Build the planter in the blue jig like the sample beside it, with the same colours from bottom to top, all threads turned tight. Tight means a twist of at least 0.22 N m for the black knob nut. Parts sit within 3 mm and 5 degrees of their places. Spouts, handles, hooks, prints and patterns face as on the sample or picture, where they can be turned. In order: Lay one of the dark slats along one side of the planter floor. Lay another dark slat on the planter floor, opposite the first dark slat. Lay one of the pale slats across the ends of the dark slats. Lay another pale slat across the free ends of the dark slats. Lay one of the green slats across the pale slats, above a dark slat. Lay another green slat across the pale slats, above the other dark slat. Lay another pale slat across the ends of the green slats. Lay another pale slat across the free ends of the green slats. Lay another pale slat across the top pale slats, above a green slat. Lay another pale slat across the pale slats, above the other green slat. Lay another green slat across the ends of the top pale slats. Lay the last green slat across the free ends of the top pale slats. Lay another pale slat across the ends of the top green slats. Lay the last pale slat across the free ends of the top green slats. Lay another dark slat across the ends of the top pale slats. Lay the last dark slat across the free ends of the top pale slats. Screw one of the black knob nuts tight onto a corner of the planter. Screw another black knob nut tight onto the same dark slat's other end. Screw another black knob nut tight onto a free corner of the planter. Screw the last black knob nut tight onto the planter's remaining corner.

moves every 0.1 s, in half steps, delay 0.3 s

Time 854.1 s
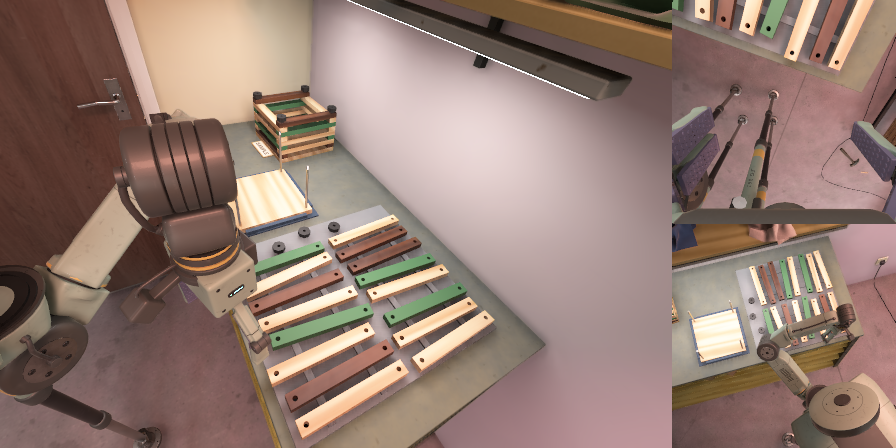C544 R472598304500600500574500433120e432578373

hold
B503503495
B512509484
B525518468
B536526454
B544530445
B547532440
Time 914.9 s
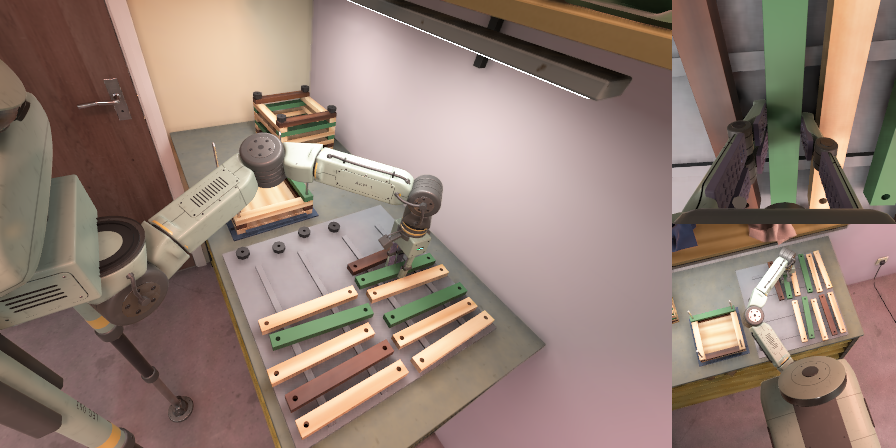C544 R556659381500600500541500409029e468598402

hold
R500492500
R500480500
R499460502
R493442503500504500500
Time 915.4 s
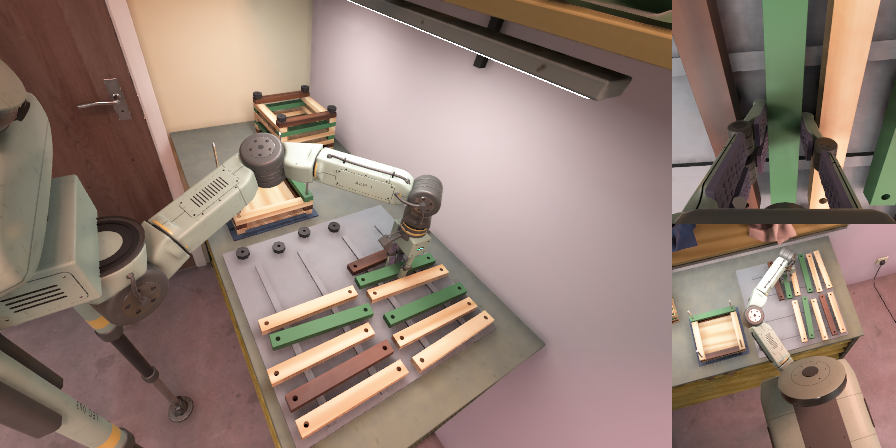C544 R556659381500600500541500409029e468598402

R473430511500512500500e473464504
R450426522502520501500e452458514
R431432531500526500500e438478531
R422436534500530500500e433496539
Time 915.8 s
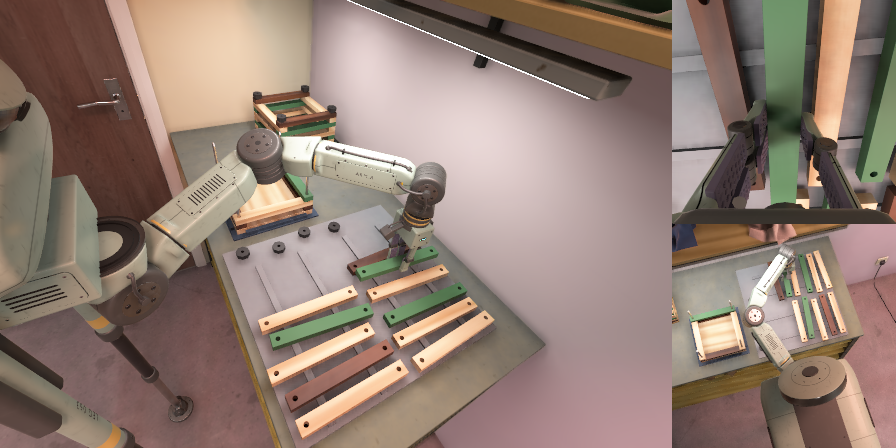C544 R553648382500600500537500407029e465593402

R420438538499530502500
R421438536501532503500
R418438537501532503500
R418438537499532502500e428480517
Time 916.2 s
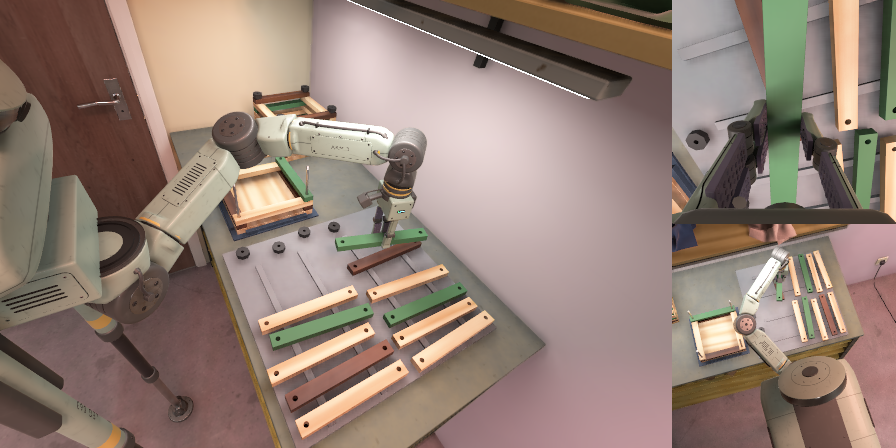C544 R538634389501600500518500402029e451589409

R417442538499532502500e425484515
R414446539499534502500e426490513
R407458542501534503500e418490510
R406468543501534503500e415492508
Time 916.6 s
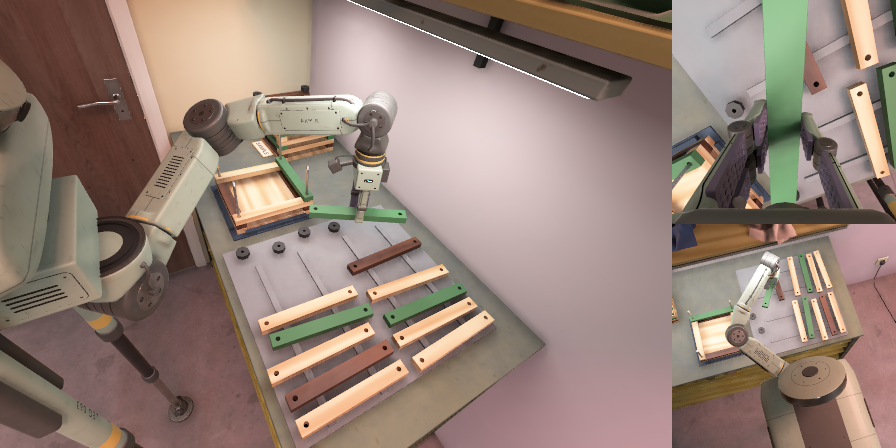C544 R520620397501600500494500400029e435586413

R402480543499534502500e411506510
R401490544499532502500e412522513
R402500545499532502500e412526509
R403504544499532502500e408516497
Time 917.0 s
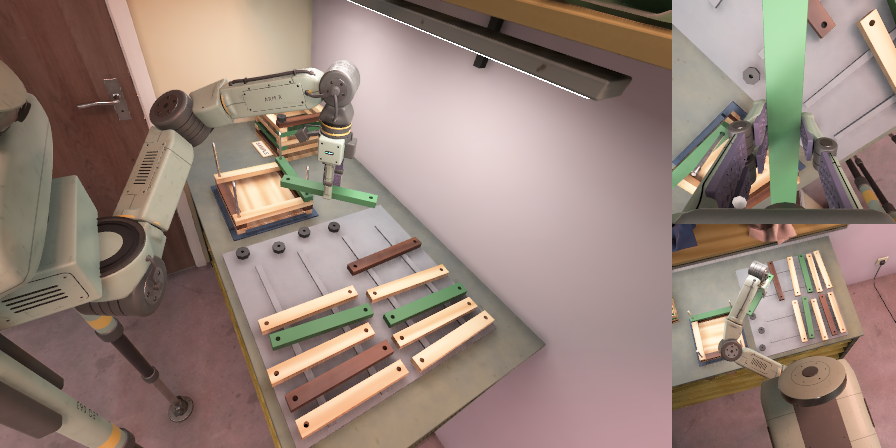C544 R500613406501600500470501405029e416585415

R401504544499530502500e401500482
R401502544501530503500e403502479
R401504544502532501500e408500472
R403506544500532500500e409494463
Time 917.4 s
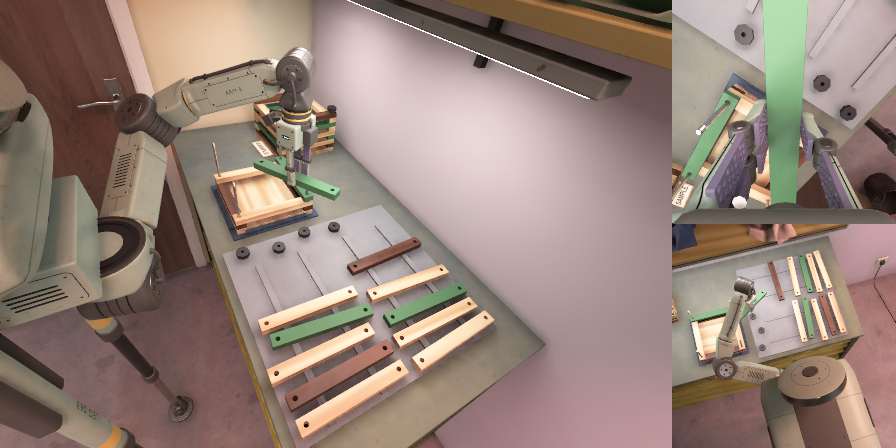C544 R479614415500600500448500414029e396588415

R405504542499530502500e417496462
R405502542499530502500e423500461
R403504544500532500500e428504459
R410504541500530500500e438502459
